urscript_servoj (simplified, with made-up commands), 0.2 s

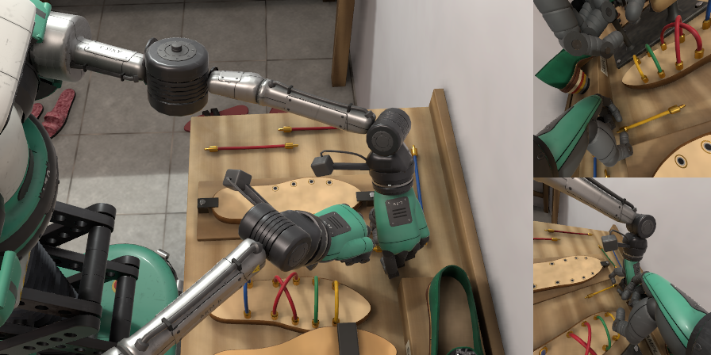R joints 143 46 -122 101 109 -48 11, 575 -129 995, 0 -1 -100, 80 60 -1, 7, tips 18 31 106, 18 63 108, 6 43 74, -10 40 66, -21 39 60. L joints 101 -12 -73 14 100 -72 -57, 667 -74 880, -1 7 -100, -21 98 7, 10, tips 18 -29 106, 18 -65 108, 6 -43 74, -10 -40 66, -21 -39 59. Torso joints 170. Base. Camera 511 -521 1813, -3 54 -84, 100 0 -3
right: servoj([2.4940, 0.8108, -2.1344, 1.7576, 1.8996, -0.8444, 0.1914])
right: rq_move(237)
right: set_thumb([0.018, 0.031, 0.106])
right: set_index([0.018, 0.063, 0.108])
right: set_middle([0.006, 0.043, 0.074])
right: set_ring([-0.010, 0.040, 0.066])
right: set_little([-0.021, 0.039, 0.060])
left: servoj([1.7576, -0.2122, -1.2781, 0.2386, 1.7395, -1.2631, -0.9906])
left: rq_move(227)
left: set_thumb([0.018, -0.029, 0.106])
left: set_index([0.018, -0.065, 0.108])
left: set_middle([0.006, -0.043, 0.074])
left: set_ring([-0.010, -0.040, 0.066])
left: set_little([-0.021, -0.039, 0.059])
set_torso([0.170])
set_base([0.000, 0.000, 0.0000])

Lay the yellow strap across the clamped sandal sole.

right: servoj([2.4969, 0.8099, -2.1326, 1.7565, 1.9010, -0.8472, 0.1914])
right: rq_move(236)
right: set_thumb([0.017, 0.031, 0.106])
right: set_middle([0.006, 0.043, 0.075])
right: set_ring([-0.010, 0.040, 0.067])
left: servoj([1.7523, -0.1864, -1.2747, 0.2851, 1.7317, -1.2614, -0.9709])
left: rq_move(234)
left: set_thumb([0.018, -0.032, 0.106])
left: set_index([0.018, -0.062, 0.108])
set_torso([0.169])
set_base([0.000, 0.000, -0.0003])
